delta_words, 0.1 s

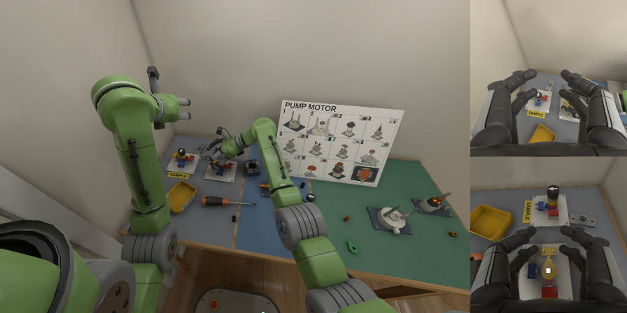R -99 547 493, -76 64 12, 16 1 99, 37, tips 18 -27 147, 18 26 147, -18 26 147, -18 -26 147. L -184 312 470, 0 57 82, 100 0 0, 37, tips 18 26 147, 18 -27 147, -18 -27 147, -18 27 147. Base. Camera 625, 0 75 67, 100 0 0

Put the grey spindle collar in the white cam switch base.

R left 1 up 30 away 7 cw 3t500500500i500500500m500500500r500500500 L right 0 tipaway 0 open 1t500500500i500500500m500500500r500501500 B500500500
